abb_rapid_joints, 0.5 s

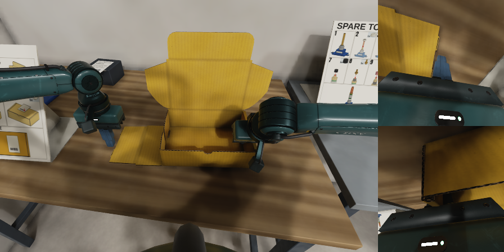R joints 91 47 -102 120 -128 74 -97, 487 -166 23, 53 -2 -85, 3 100 0, 9. L joints 99 45 -110 94 96 -77 45, 491 236 12, -1 0 -100, 4 100 0, 0. Torso joints 261. Base. Head 0 42. Camera 111 0 416, 74 0 -67, 0 -100 0
T_ROB_R: MoveAbsJ [90.7,46.5,-102.3,120.0,-127.9,73.6,-96.6], vmax, fine, tool0;
T_ROB_R: g_MoveTo 8.9;
T_ROB_L: MoveAbsJ [99.5,45.1,-110.1,94.0,96.1,-76.9,44.7], vmax, fine, tool0;
T_ROB_L: g_MoveTo 0.0;
Set_torso [261.4];
Set_base [0.0,0.0,0.0];
Set_head [0.0,42.0];

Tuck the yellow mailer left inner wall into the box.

T_ROB_R: MoveAbsJ [90.5,46.6,-102.7,120.3,-129.1,73.4,-96.2], vmax, fine, tool0;
T_ROB_R: g_MoveTo 0.0;
T_ROB_L: MoveAbsJ [99.0,45.0,-108.1,93.7,98.5,-76.3,44.1], vmax, fine, tool0;
T_ROB_L: g_MoveTo 0.2;
